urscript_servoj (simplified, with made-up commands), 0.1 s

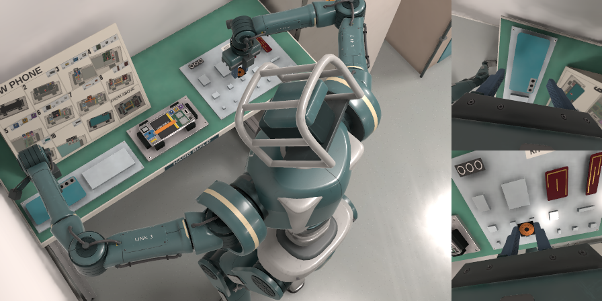R joints 84 54 -92 110 -96 85 -115, 427 -235 61, -1 -1 -100, -15 -99 1, 30. L joints 86 61 -91 77 -91 85 -84, 509 432 77, 0 0 -100, 99 -16 0, 88. Torso joints 416. Base. Camera -268 618 1725, 29 -34 -90, -71 -70 4
right: servoj([1.4575, 0.9469, -1.6136, 1.9160, -1.6752, 1.4782, -2.0104])
right: rq_move(185)
left: servoj([1.4967, 1.0709, -1.5919, 1.3353, -1.5851, 1.4795, -1.4619])
left: rq_move(52)
set_torso([0.416])
set_base([0.000, 0.000, 0.0000])

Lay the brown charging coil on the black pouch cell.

right: servoj([1.4769, 0.7867, -1.6299, 1.8638, -1.6660, 1.4787, -1.9026])
right: rq_move(194)
left: servoj([1.4991, 1.0710, -1.5913, 1.3350, -1.5841, 1.4821, -1.4625])
set_torso([0.415])
set_base([0.000, 0.000, -0.0001])
